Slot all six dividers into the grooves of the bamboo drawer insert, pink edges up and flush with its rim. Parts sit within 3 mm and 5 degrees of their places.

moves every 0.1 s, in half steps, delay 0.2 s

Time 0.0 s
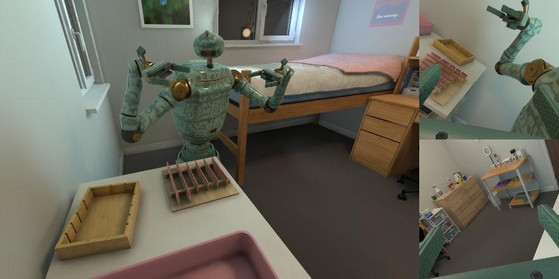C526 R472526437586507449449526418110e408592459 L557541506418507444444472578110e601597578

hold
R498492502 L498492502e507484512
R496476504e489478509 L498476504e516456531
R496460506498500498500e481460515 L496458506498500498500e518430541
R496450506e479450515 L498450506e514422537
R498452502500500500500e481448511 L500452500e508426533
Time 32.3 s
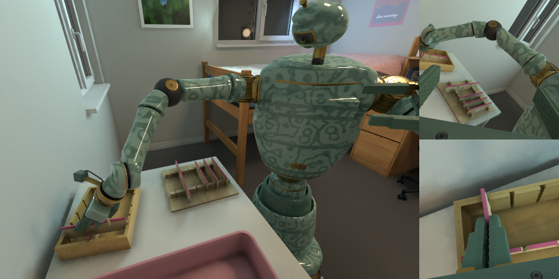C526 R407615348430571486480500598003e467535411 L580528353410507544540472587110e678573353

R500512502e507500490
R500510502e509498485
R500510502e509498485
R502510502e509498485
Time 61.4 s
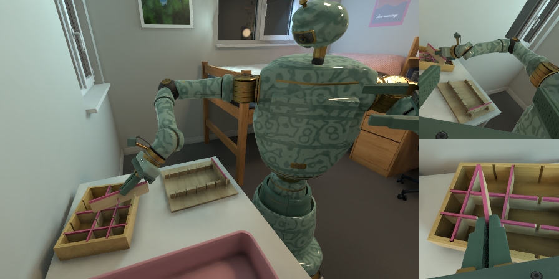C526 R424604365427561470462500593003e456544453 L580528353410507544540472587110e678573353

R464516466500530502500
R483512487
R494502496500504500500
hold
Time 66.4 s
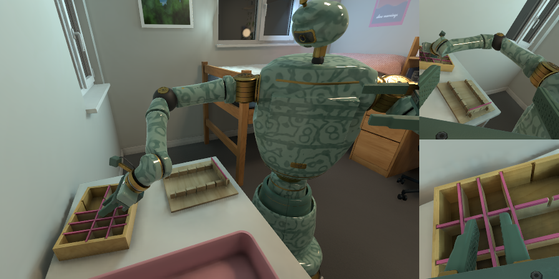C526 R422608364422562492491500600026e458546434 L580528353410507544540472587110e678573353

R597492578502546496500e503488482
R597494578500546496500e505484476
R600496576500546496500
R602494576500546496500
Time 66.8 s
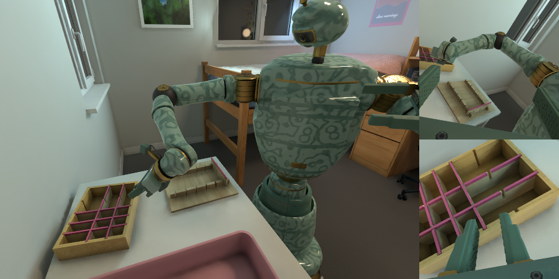C526 R442606379425564516521501598026e459543432 L580528353411507544541472587110e678573353

R602494576502546496500
R600494576500546496500
R602492576500546496500
R604492576500548496500
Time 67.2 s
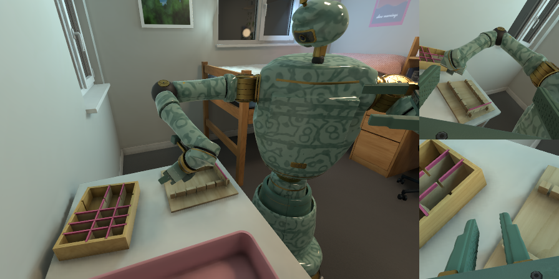C526 R464605395435566538551501586026e461536425 L580528353410507544540472587110e678572354

R602492574500548496500
R604492574498546496500
R604494574498546498500
R606500575498546498500e505510486
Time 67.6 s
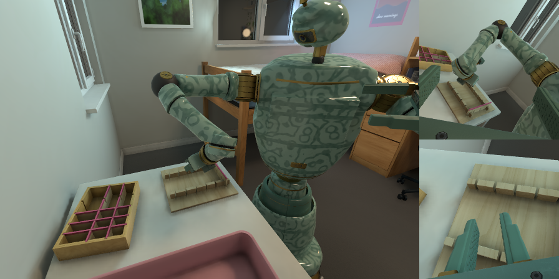C526 R485604410453569555576500565026e463530420 L580528353410507544540472587110e678572354

R592506564500542498500e501518490
R565514544500530498500
R538516526500518498500
R517510511
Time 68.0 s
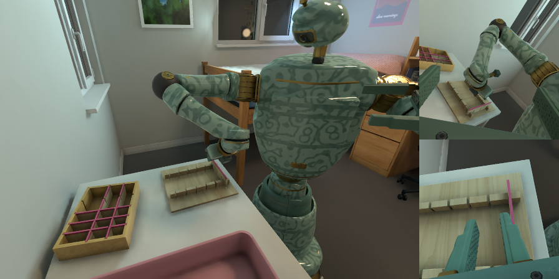C526 R505605424471570565591500540026e465532417 L580528353410507544540472587110e678573353

hold
hold
hold
R500520498
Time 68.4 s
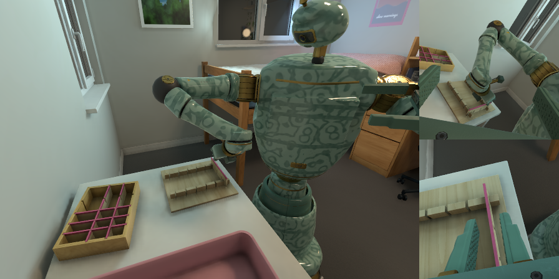C526 R509607426475570566593500536026e465534416 L580528353410507544540472587110e678573353

R498544494498502500500
R498554494
R500550496
R502540500
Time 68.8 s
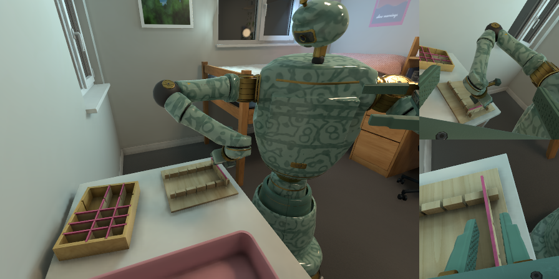C526 R509615425475571566594500535026e465539415 L580528353410507544540472587110e678573353

R502528502
R500514502
R500504500
hold
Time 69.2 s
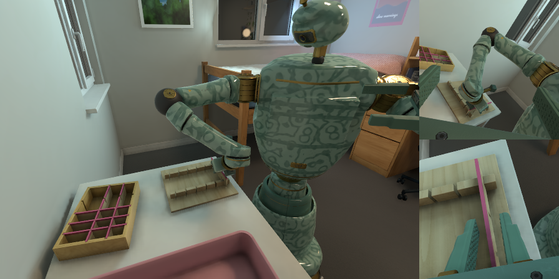C526 R509621425475571566594500535026e466544413 L580528353410507544540472587110e678573353

R500500500500500500474
hold
hold
R502498502
hold
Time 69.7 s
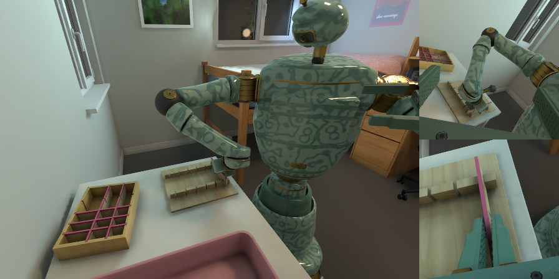C526 R509621425475571566594500535003e466544413 L580528353410507544540472587110e678573353

hold
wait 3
R502498500
hold
hold
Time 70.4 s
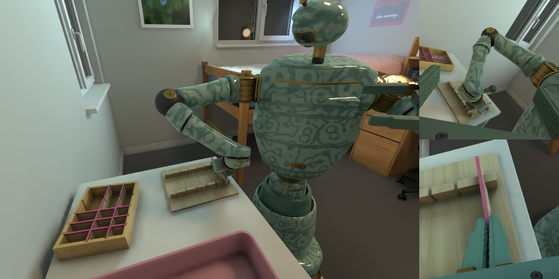C526 R509621425475571566594500535003e466544413 L580528353410507544540472587110e678573353

hold
R500484502
R500468502
R500452500
R496442500
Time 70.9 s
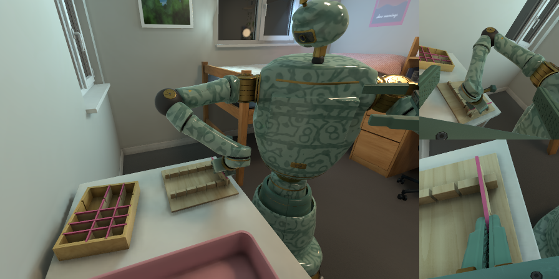C526 R509618425475571566594500535003e466541414 L580528353410507544540472587110e678573353

R482438495502494500500
R463442488502484500500e490458525
R428460472500470500500e488474537
R396482458500456502500
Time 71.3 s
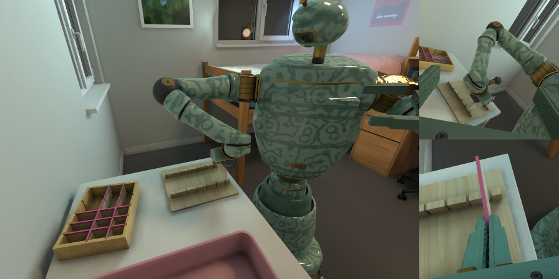C526 R506606424474571565593500538003e464532418 L580528353410507544540472587110e678573353

R381494451500450502500
R377500448500448502500
R377502448500450502500
R379502447498450502500
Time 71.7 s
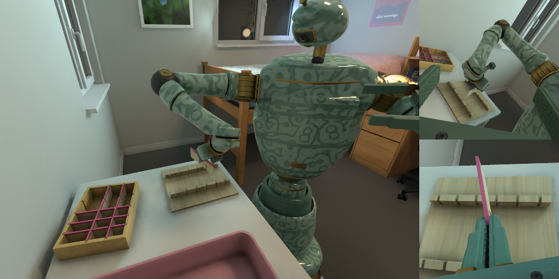C526 R481603414453571552574499567003e460531429 L580528353410507544540472587110e678572354

R379502445498448502500
R379500447498448502500
R379500449498448502500
R379498449498448502500
